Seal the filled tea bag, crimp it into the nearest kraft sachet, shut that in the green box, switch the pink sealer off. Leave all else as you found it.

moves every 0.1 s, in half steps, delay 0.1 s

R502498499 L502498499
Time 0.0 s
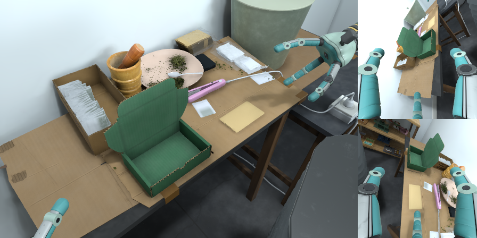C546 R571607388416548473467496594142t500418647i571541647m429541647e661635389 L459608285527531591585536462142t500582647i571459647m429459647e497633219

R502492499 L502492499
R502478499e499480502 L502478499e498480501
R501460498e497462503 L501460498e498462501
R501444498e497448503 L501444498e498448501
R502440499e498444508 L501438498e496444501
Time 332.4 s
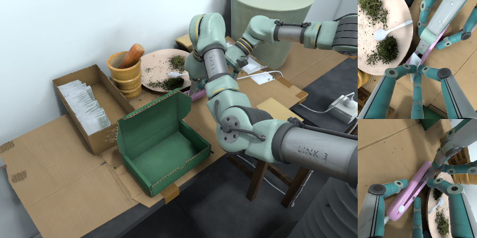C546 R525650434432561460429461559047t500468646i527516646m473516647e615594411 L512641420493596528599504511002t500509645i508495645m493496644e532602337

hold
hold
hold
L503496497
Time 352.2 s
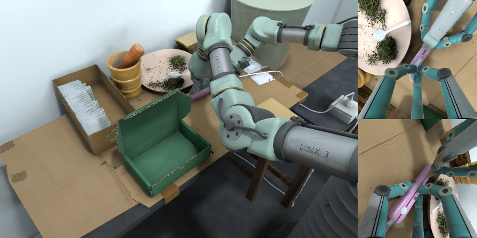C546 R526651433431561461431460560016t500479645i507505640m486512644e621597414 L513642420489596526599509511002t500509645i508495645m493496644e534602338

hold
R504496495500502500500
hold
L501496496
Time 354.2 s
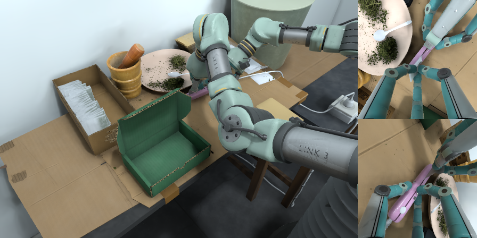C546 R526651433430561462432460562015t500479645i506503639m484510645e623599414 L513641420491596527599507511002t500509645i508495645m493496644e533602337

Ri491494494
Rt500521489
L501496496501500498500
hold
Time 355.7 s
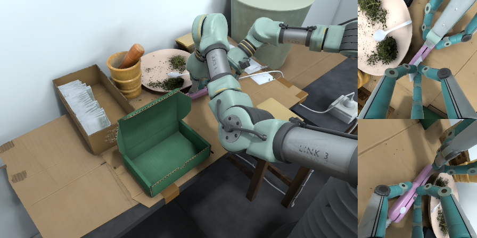C546 R526651433430561462432460562014t500479645i505503638m484509645e623598414 L513641420492596527599506511002t500509645i508495645m493496644e533602337

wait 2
R504496495500500500500
Ri495496497
hold
R503496497
Rt500519490i498497499m515478486
Rt499516493i501498501m512481489
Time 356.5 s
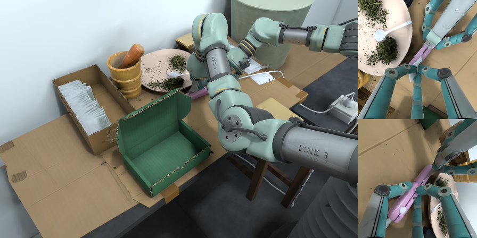C546 R526651433430561462432460562014t500479645i505503638m484509645e623599414 L513641420492596527599506511002t500509645i508495645m493496644e533602337

Rt499515493i502499502m511482491
Rt499516492m511482490
Rt499512495i503500502m509484492
Rt499510496i504501502m507487494
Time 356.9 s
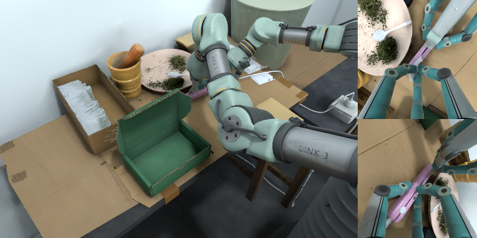C546 R526651433430561462432460562016t500479645i506502639m484510645e623598414 L513641420492596527599506511002t500509645i508495645m493496644e533602337

Rt500507497m506493496
Rt500503499i499500500m502497499
R501496496501498498500t500499500i498500499m499500500
R501494496t500498500i499501499m498500500
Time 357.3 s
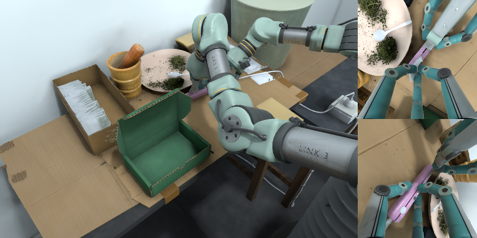C546 R526651433430561462432461562018t500478646i509503641m483511646e623598414 L513641420491596527599506511002t500509645i508495645m493496644e533602337

R500492494t500500499i499500499m500498500
R500492492502498501500t500500499i501501500m500498500
R498490493502496501500t500498499i504502500m498499499
R498490493t500492500i514508504m492502499
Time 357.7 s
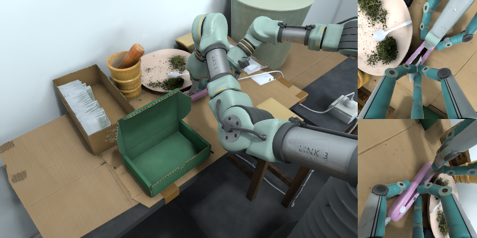C546 R526650433431561461431461560023t500474646i508504640m480513647e621597414 L513641420491596527599506511002t500509645i508495645m493496644e533602337

R498488493t500490500i516510505m491503499
R502490494500498500500t500493501i513509505m493503500
Rt500500501i508506503m498502501 L503494497
Rt500503501i505503502 L501488496
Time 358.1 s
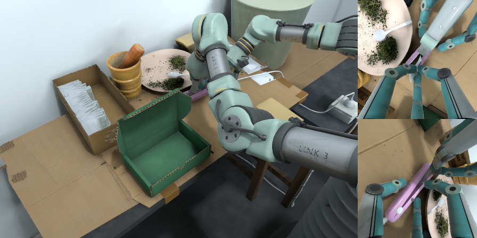C546 R525649433432561460430461559047t500465646i524513645m472516646e619596413 L513641420491596527599506511002t500509645i508495645m493496644e533602337

L499482496
L497472495
L498464493501500498500
L498460493
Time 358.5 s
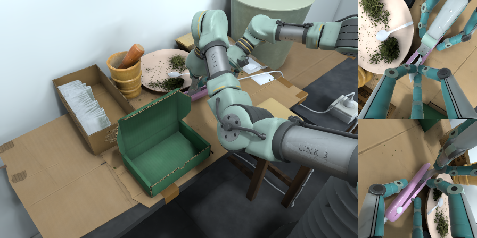C546 R525649433432561460430461559048t500468647i527515647m472516647e618595413 L513638420492596527599506511002t500509645i508495645m493496644e533601337

L498460493
L498464493501500498500
L500472494
L500482494
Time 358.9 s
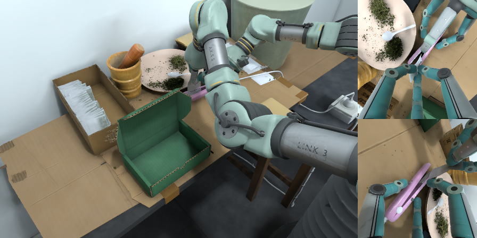C546 R525649433432561460430461559048t500468647i527515647m472516647e618595413 L512632419493596528599504511002t500509645i508495645m493496644e531599338

hold
hold
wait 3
R504494493
hold
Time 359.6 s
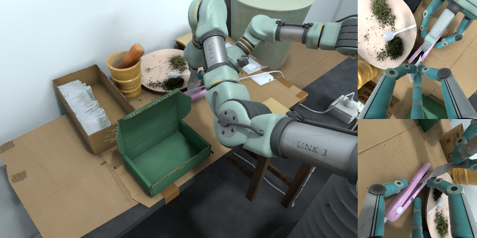C546 R525649433432561460430461559048t500468647i527515647m472516647e618595413 L512631419493596528599504511002t500509645i508495645m493496644e531598338

hold
hold
L504492493502506499500
R506492495t500499500i501501500m499500500 L507488490504514495500
R506484495 L509480482504526493500
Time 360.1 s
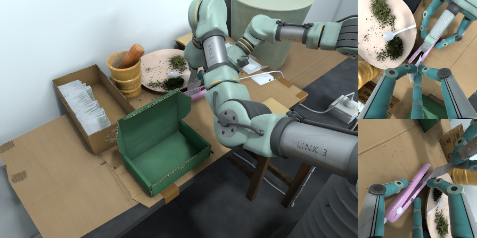C546 R525649432432561460430461559048t500468647i527515647m472516647e619596413 L512630419494596528599504510002t500509645i508495645m493496644e531598338

R507472496t500496500i504502500m497502500 L515476477503534488500
R510452495502498501500i503502500 L516472473503538488500
R514440494506492502500t500497500i503502500m497502500 L516472473504540487500
R521446492513482500500t500498500i502501500 L516470473506540487500
